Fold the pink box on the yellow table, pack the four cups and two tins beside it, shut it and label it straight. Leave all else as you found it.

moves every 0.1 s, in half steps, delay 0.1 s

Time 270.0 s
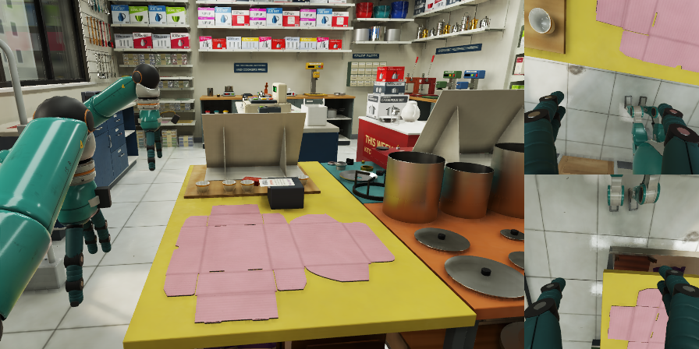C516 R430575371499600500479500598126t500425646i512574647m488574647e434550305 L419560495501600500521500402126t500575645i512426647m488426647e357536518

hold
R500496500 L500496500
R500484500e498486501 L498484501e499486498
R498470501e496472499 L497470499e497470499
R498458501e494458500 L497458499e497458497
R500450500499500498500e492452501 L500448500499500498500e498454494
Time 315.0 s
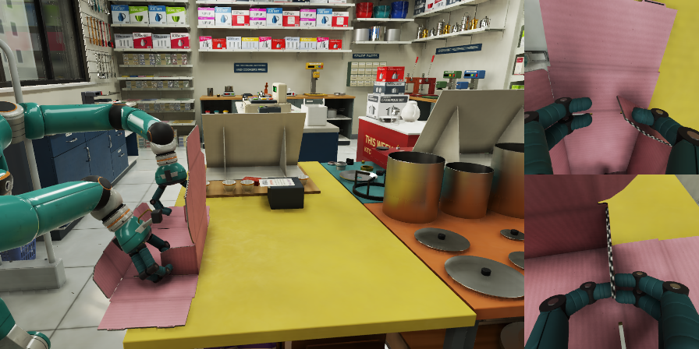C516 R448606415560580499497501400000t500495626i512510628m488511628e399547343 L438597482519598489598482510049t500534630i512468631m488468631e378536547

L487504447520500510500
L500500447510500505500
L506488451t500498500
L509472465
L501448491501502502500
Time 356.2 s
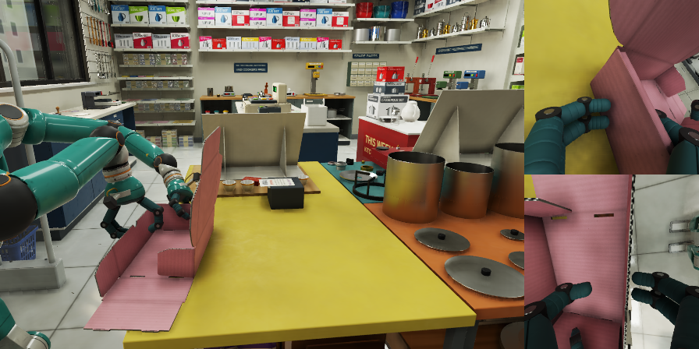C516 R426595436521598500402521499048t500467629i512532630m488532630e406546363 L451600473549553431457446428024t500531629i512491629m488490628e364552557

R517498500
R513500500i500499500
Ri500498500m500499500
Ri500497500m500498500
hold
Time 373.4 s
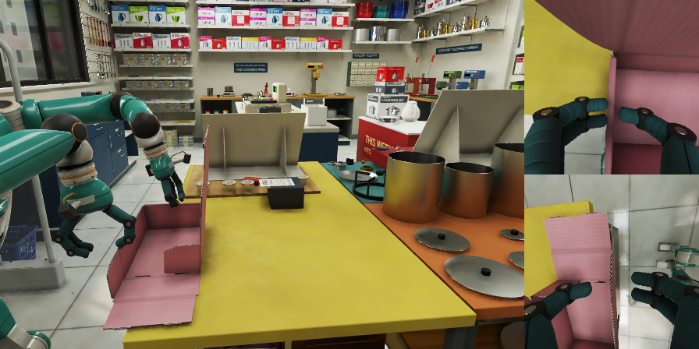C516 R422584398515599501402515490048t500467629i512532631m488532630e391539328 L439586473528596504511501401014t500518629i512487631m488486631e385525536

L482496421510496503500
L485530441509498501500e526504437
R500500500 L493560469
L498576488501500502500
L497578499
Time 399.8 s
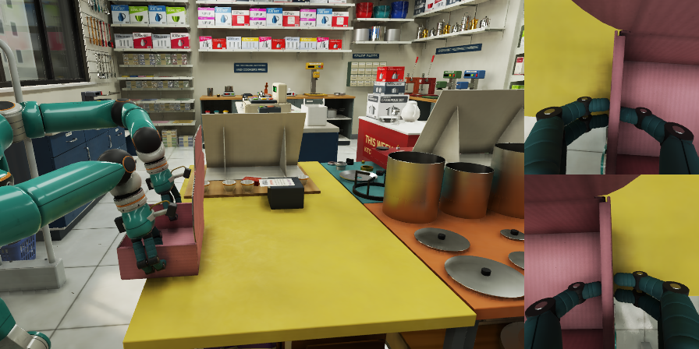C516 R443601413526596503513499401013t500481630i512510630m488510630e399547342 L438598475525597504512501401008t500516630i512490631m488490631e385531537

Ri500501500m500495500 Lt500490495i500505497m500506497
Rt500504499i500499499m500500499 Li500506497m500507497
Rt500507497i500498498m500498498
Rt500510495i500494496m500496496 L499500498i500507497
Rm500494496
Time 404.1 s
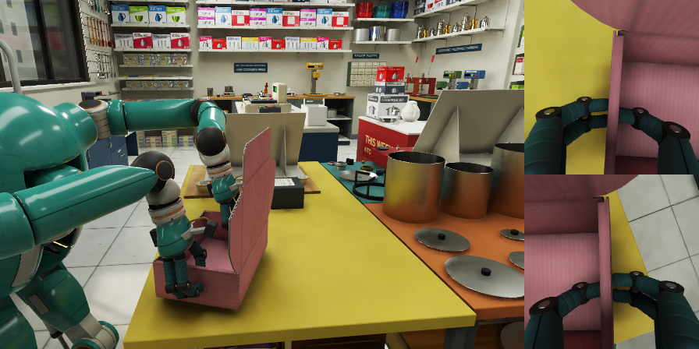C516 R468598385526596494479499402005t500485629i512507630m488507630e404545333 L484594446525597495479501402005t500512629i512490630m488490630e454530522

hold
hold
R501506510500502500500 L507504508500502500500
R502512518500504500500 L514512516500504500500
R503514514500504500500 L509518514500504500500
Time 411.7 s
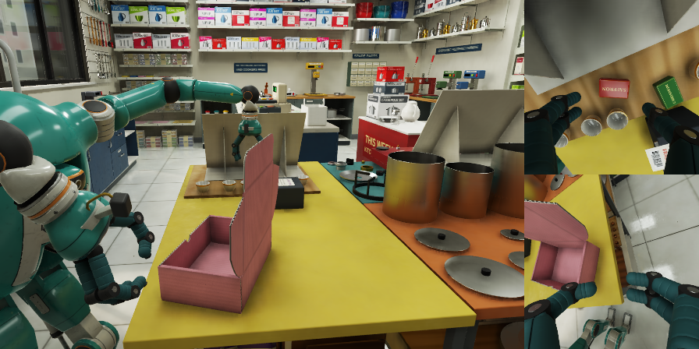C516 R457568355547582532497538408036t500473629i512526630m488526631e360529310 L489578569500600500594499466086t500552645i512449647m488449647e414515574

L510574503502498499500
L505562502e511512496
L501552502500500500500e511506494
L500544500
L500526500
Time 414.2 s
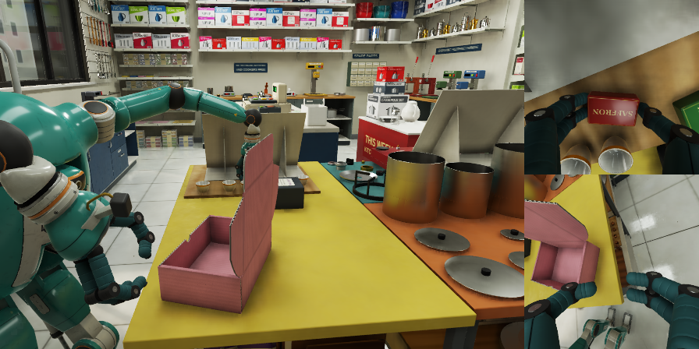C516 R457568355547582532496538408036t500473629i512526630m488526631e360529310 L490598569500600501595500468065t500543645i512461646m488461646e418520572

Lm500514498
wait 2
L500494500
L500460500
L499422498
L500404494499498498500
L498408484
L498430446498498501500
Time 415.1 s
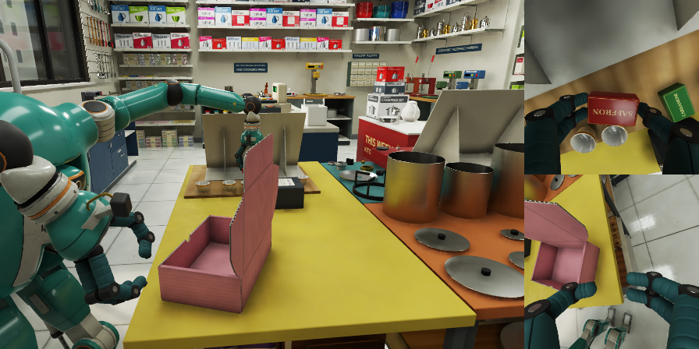C516 R457568355547582532496538408036t500473629i512526630m488526631e360529310 L490584569501600501595500468065t500543645i512461646m488461646e416517573

L497454403
L498478375501498502500
L498492363
L498498363500498500500
L496500363e545502467
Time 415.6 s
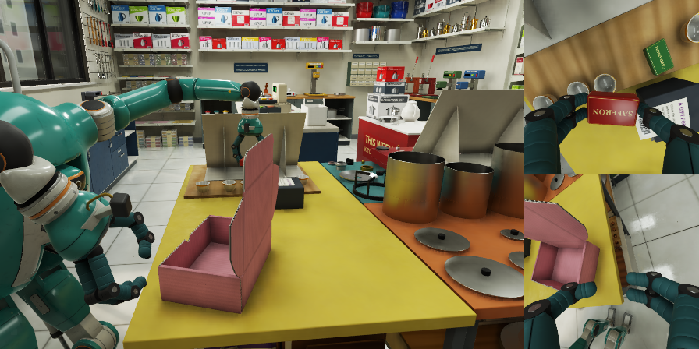C516 R457568355547582532496538408036t500473629i512526630m488526631e360529310 L489573542500600501595500470065t500543645i512461646m488461646e420515570

L495500362498498501500e553500458
L498498363498496501500e558506449
L498500363e561508440
L495500362500498500500e562506431
L494498364
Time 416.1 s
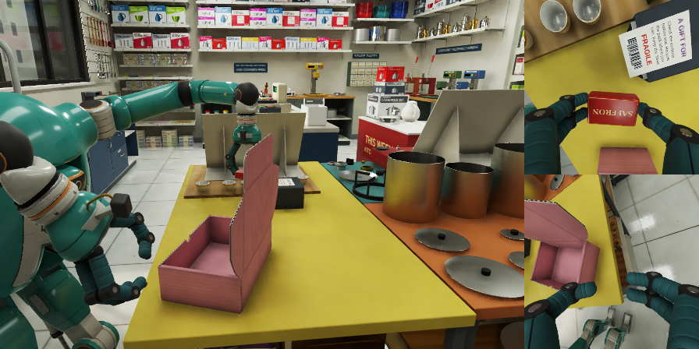C516 R457569355547582532496538408036t500473629i512526630m488526631e360529310 L488573504500600500596500472065t500543645i512461646m488461646e435517557

L493500369498498501500
L495500379
L494500388499498498500
L492500395499498498500
L490500395
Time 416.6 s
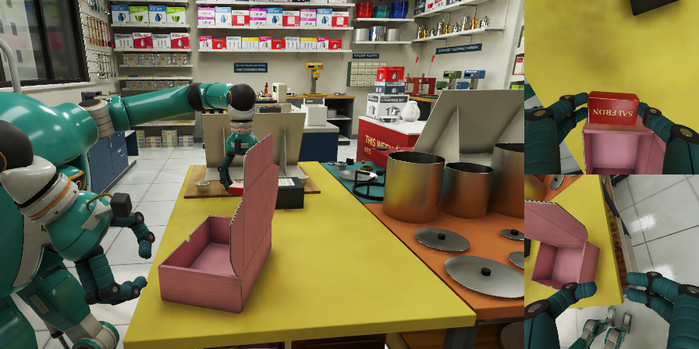C516 R457568355547582532496538408036t500473629i512526630m488526631e360529310 L486573469500600501597500474065t500543645i512461646m488461646e449518534

L492500395e522496413
L492506399500498500500
L493528420
L495554444
L499572473
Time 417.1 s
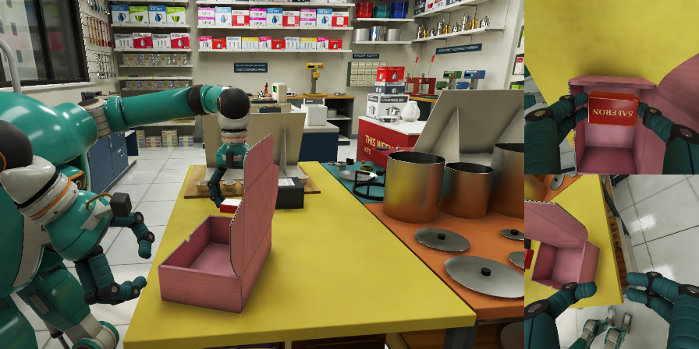C516 R457568355547582532496538408036t500473629i512526630m488526631e360529310 L483575442500600501597500475065t500543645i512461646m488461646e455520511

L500580494497500499500
L501580502
L501572502
L500560500
L500542500
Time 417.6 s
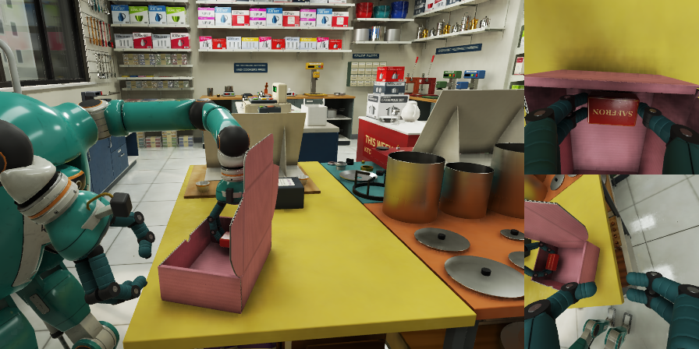C516 R457568355547582532496538408036t500473629i512526630m488526631e360529310 L483596439500600500597500475065t500543645i512461646m488461646e456530508

L500520500
hold
hold
hold
L502500499
hold
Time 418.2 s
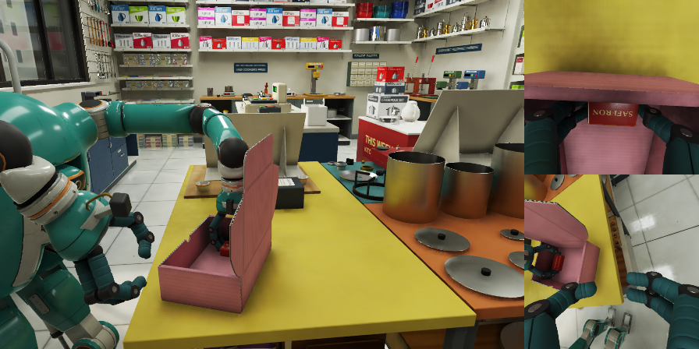C516 R457568355547582532496538408036t500473629i512526630m488526631e360529310 L483601438500600500597500475065t500543645i512462646m488461646e456533508

hold
hold
L500500500
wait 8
Lt500490499i500507499m500507499
Lt500499500i500501500m500501500
Lt500501500i500499500m500499500
Lt500503500i500498500m500498500
Lt500503500i500496500m500496500
Lt500503500
Li500495500m500496500
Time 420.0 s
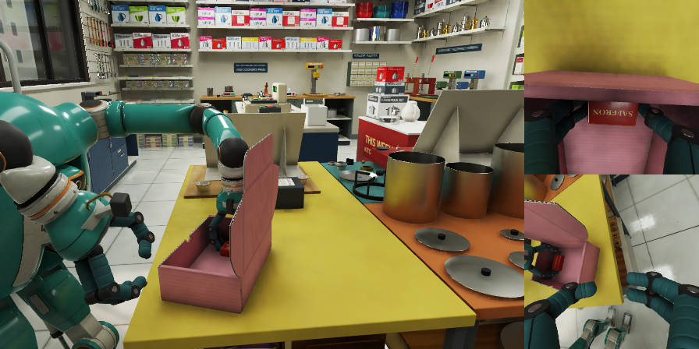C516 R457568355547582532496538408036t500473629i512526630m488526631e360529310 L483601438500600500597500475072t500547645i512458646m488457646e456533508

Lt500499500i500497500
Lt500499500
hold
L500484500
L498448501
L498418501
L498408501
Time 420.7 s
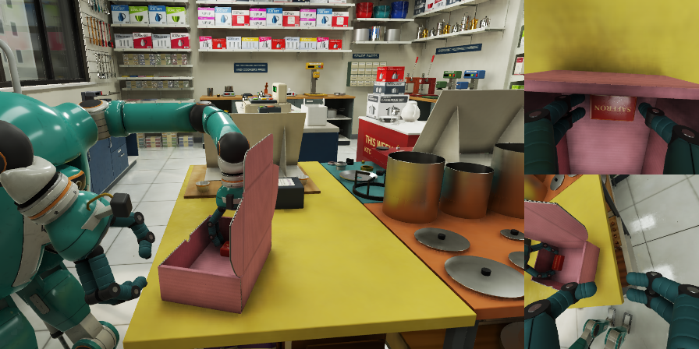C516 R457568355547582532496538408036t500473629i512526630m488526631e360529310 L483595438500600500597500475075t500547645i512455646m488455646e456530508

L500412517500504500500
L505424549500510500500
L507446585501518502500
L509472616501526502500
L514492635501530502500
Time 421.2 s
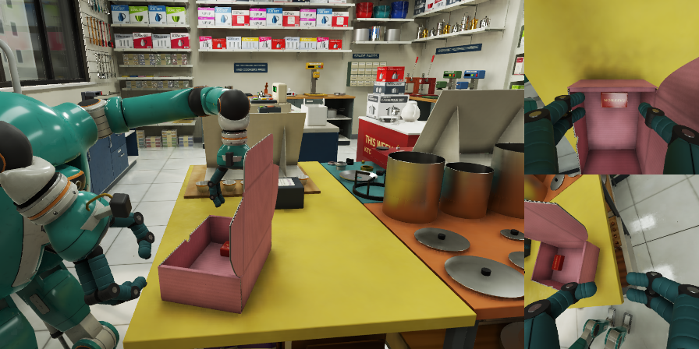C516 R457568355547582532497539408036t500473629i512526630m488526631e360529310 L484574449500600500595499468075t500547645i512455646m488455646e454520518

L518500638501532502500
L523502636500532500500
L529502630500532500500e459494576
L536504625503534501500e462494560
L543506621503534501500e466498548
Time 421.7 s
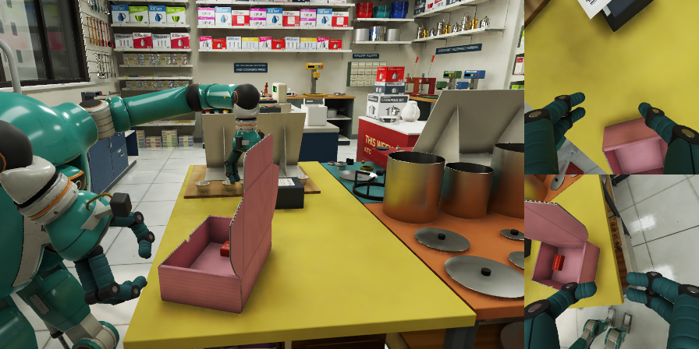C516 R457568355547582532497538408036t500473629i512526630m488526631e360529310 L490573486500600499581499441075t500547645i512455646m488455646e444519546

L549508619500532500500
L549508620500534500500
L549508619502534499500
L548508617502534499500
L549506619500534500500
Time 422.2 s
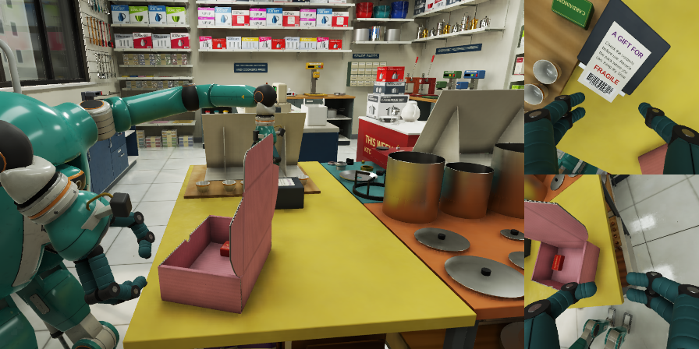C516 R457568355547582532496538408036t500473629i512526630m488526631e360529310 L503575519500600500558500419075t500547645i512455646m488455646e437520555

L551506620500534500500
L546506605502532499500
L532506578502524499500
L524504555502518499500
L524504549502516499500
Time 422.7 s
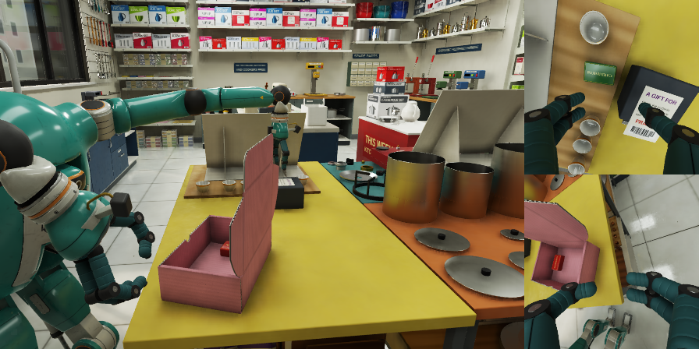C516 R457568355547582532496538408036t500473629i512526630m488526631e360529310 L515577548500600499533499406075t500547645i512455646m488455646e441524551

L524504549502514499500
L515502531501508497500
L504500511502504499500
hold
hold
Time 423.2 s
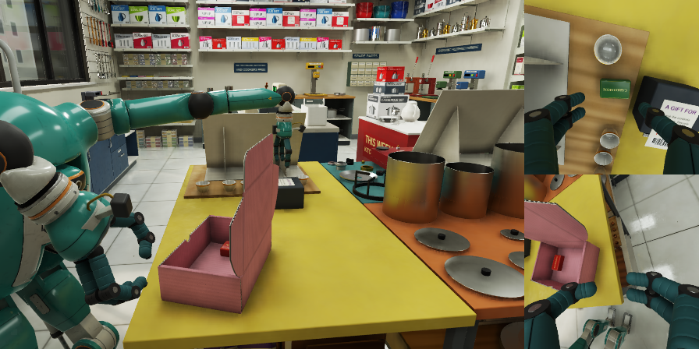C516 R457568355547582532496538408036t500473629i512526630m488526631e360529310 L520577558500600500523500403075t500547645i512455646m488455646e447526541

L504538494t500502500i500498500m500498500
L506574492t500505500i500494500m500494500
L504578494
L503562497499500498500
L502552499
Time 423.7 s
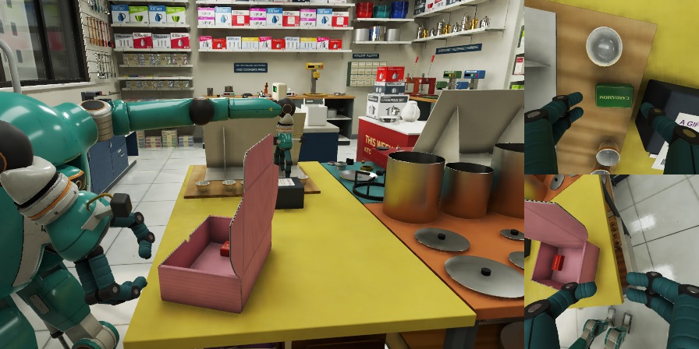C516 R457568355547582532496538408036t500473629i512526630m488526631e360529310 L520589557500600500523500403083t500550645i512451646m488451646e447531542

L499546503
L500528500
hold
L501502497t500501500
hold
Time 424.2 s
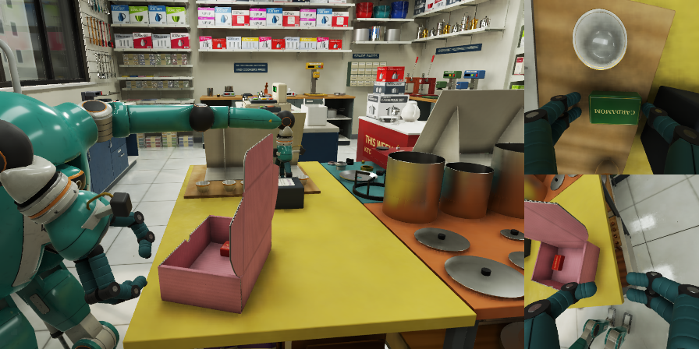C516 R457568355547582532497538408036t500473629i512526630m488526631e360529310 L520599557501600500523499403085t500551645i512449646m488449646e447536542

Lt500494500i500505500m500505500
Li500506500m500506500
Lt500496500
Lt500498500i500506500m500506500
L500502500i500505500m500506500
Lt500498500i500505500m500506500
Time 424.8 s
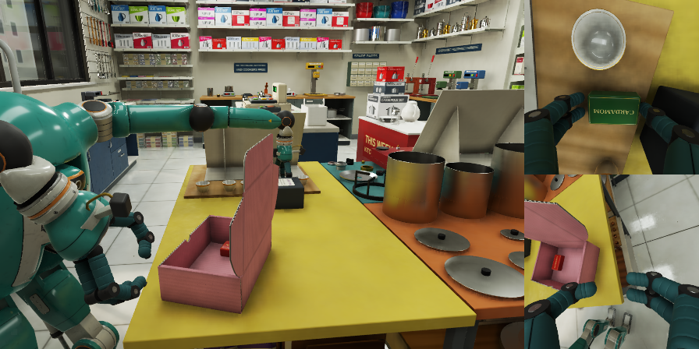C516 R457568355547582532496538408036t500473629i512526630m488526631e360529310 L521599557501600499523499403075t500547645i512455646m488455646e447536542

Lt500497500i500505500m500505500
Lt500496500i500505500m500505500
Lt500500501i500505500m500505500
Lt500497500i500502500m500502500
Lt500491500i500505500m500505500
Lt500483498i500509499m500509499
Lt500482498i500511499m500511499
Lt500482497i500513498m500513498
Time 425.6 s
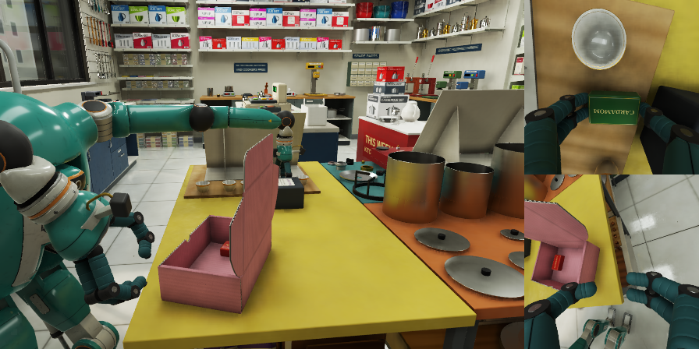C516 R457568355547582532496538408036t500473629i512526630m488526631e360529310 L520599557501600499523499403066t500544646i512461646m488462646e447536542

Lt500483498
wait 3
L500494500
L502460499
L502422499
L497402497502498499500
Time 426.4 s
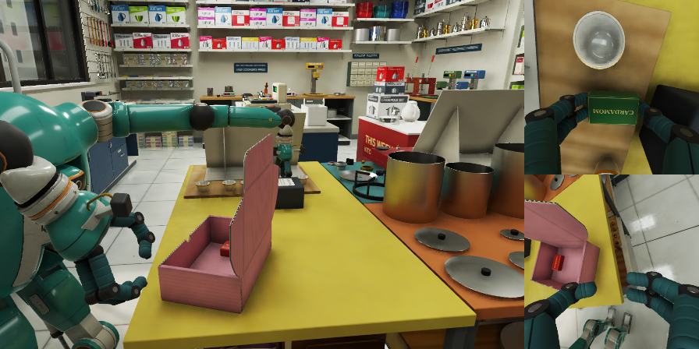C516 R457568355547582532496538408036t500473629i512526630m488526631e360529310 L521595557500600500523500403065t500543645i512461646m488462646e447534542

L493410487500496500500
L487436469500490500500
L479464448500484500500
L472476440500482500500
L465482421500478500500e475480532
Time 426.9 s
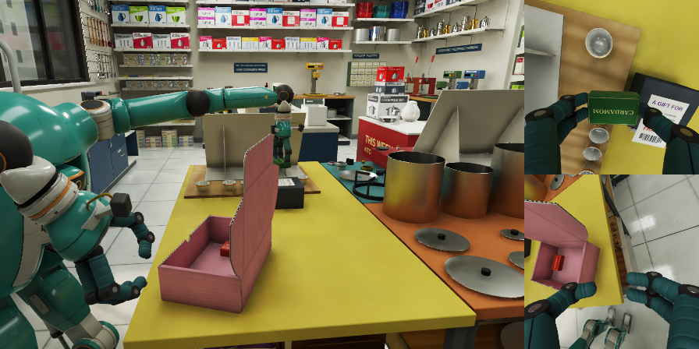C516 R457568355547582532496538408036t500473629i512526630m488526631e360529310 L518575550501600501530500405065t500543645i512462646m488462646e443524549

L455490391498470501500e479478524
L447498375498464501500
L445498371498464501500
L445502371498464501500
L448498372498462501500
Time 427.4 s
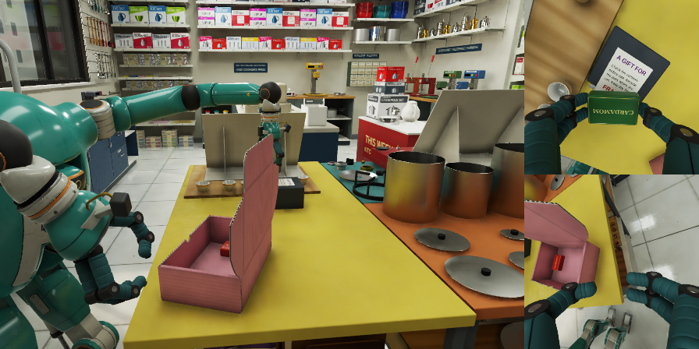C516 R457568355547582532496538408036t500473629i512526630m488526631e360529310 L504573521501600501556500417065t500543645i512462646m488462646e437519555

L449498370498462501500
L449498370498464501500
L454498372498466501500e536496445
L463500377500468500500e537494436
L473500382500470500500e538500427
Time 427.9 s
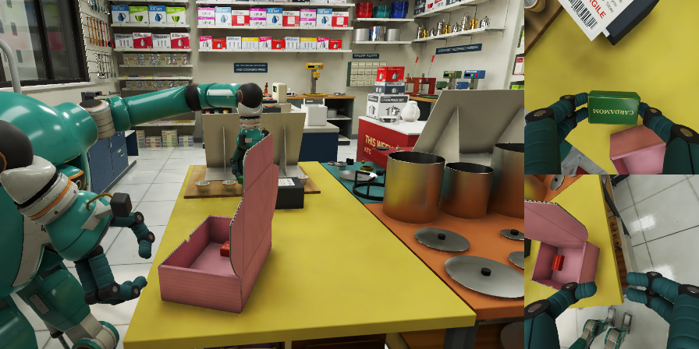C516 R457568355547582532496538408036t500473629i512526630m488526631e360529310 L490573486501600500580500440065t500543645i512462646m488462646e444519545

L482500390498472501500e534502424
L488500394498474501500e531502419
L489500393500476500500e526498412
L492504395499478498500
L492512399497478499500
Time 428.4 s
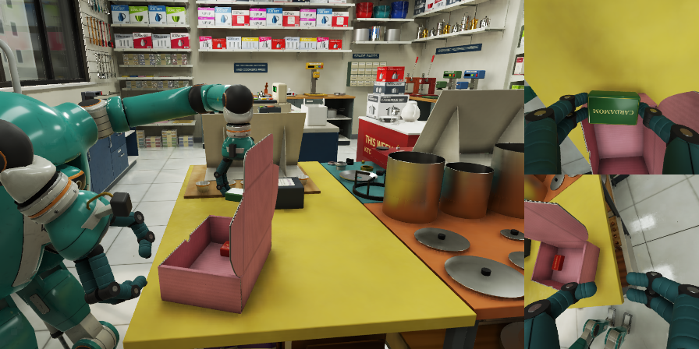C516 R457568355547582532496538408036t500473629i512526630m488526631e360529310 L485572455500600501593500463065t500543645i512462646m488462646e453519522

L494534424498482501500
L497562463500490500500
L500578489
L499578498
L500566500
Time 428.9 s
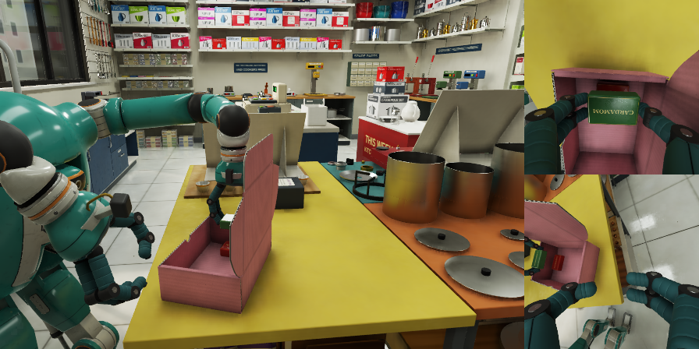C516 R457568355547582532496538408036t500473629i512526630m488526631e360529310 L483585438500600501597500476065t500543645i512461646m488462646e456525508

L500550500
L500528500
L500512500
hold
hold
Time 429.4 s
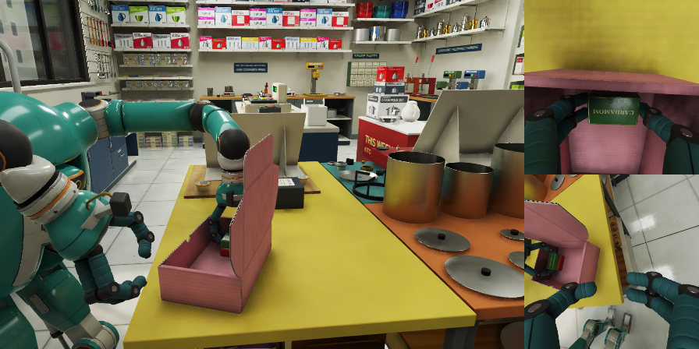C516 R457568355547582532497538408036t500473629i512526630m488526631e360529310 L483596438500600500597500476065t500543645i512462646m488462646e456531508

L502500499
hold
hold
hold
L500500500
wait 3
Lt500485499i500512499m500512499
Lt500493500i500505500m500505500
Lt500501500i500499500m500499500
Lt500502500i500498500m500498500
Lt500503500i500497500m500497500
Lt500503500i500496500m500496500
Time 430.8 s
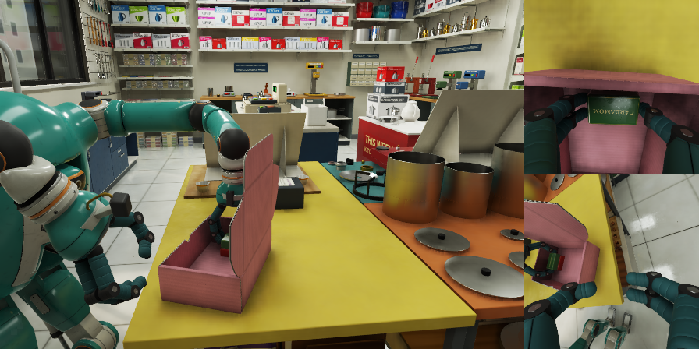C516 R457568355547582532496538408036t500473629i512526630m488526631e360529310 L483595438500600500597500476069t500546646i512460646m488460646e456531508

Lt500503500
Lt500500499i500496500m500496500
Lt500499500m500497500
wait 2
L500474500
L499438503
L499414504499502498500
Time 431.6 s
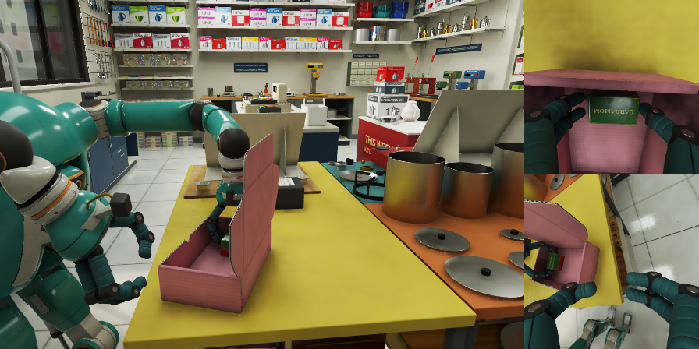C516 R457568355547582532496538408036t500473629i512526630m488526631e360529310 L483593438500600500597500476075t500547645i512455647m488455646e456530508

L500412511500504500500
L504430547503514497500
L506458594506528492500
L510480624507538491500
L511492632507542491500
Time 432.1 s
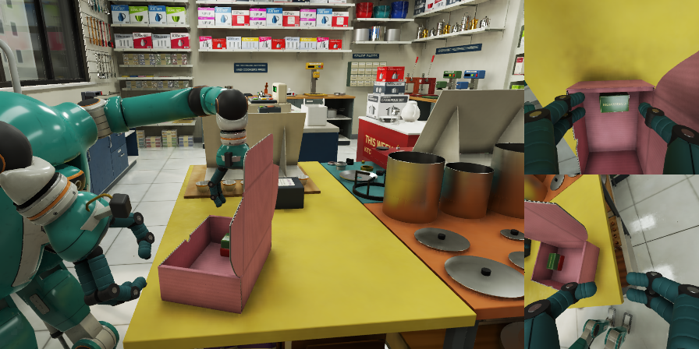C516 R457568355547582532496539408036t500473629i512526630m488526631e360529310 L484574449505600502593496464075t500547646i512455646m488455646e454520518

L517498632509542488500
L525500629509542488500
L536502623507540491500e452494585
L548504617507540491500e455494569
L555506612509540488500e457496558
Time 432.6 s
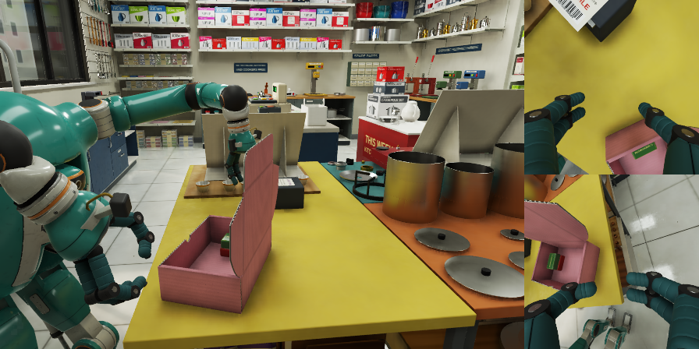C516 R457568355547582532497539408036t500473629i512526630m488526631e360529310 L491573485516599504571491430075t500547646i512455646m488455646e443518547

L560508608507538489500
L564504607507538489500
L562508607507538491500
L562506607507538489500
L562506607507540489500
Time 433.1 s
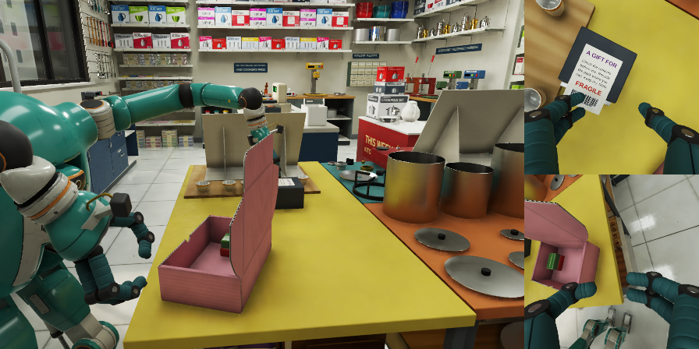C516 R457568355547582532496538408036t500473629i512526630m488526631e360529310 L508575516528596502540491409075t500547646i512455646m488455646e433518560

L561506606509540488500
L563506605509538488500
L564506607507538489500
L562506607507540489500
L550506586507532489500
